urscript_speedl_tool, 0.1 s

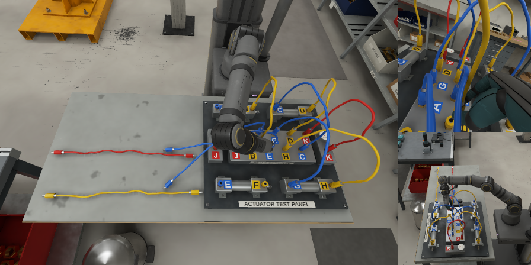R 221 553 240, 15 90 41, 95 -2 -32, 2, tips 12 29 104, 13 50 105, 6 38 53. Base. Camera 1482, 5 89 44, 100 -5 0

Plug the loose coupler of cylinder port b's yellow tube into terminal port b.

speedl(in_tool([0.004, 0.002, 0.002, 0.00, 0.00, 0.00]), a=5)
rq_move(255)
set_thumb([0.000, 0.000, 0.000])
set_index([0.000, 0.000, 0.000])
set_middle([0.000, 0.000, 0.000])
set_base([0.000, 0.000, 0.00])
